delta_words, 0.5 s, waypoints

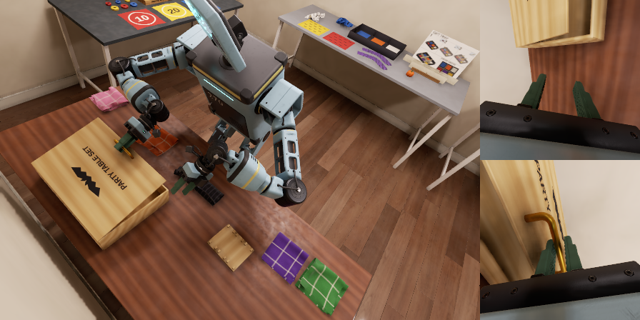R -317 818 663, -59 40 -70, -24 -91 -32, 16. L -65 822 500, -54 77 -33, 67 63 39, 46. Base. Camera 1005, 15 76 63, 98 -19 0

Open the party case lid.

R left 7 up 22 near 7 tipaway 1 tipright 1 close 1 L left 16 up 5 near 13 tipnear 11 cw 6 tipleft 1 B500500500
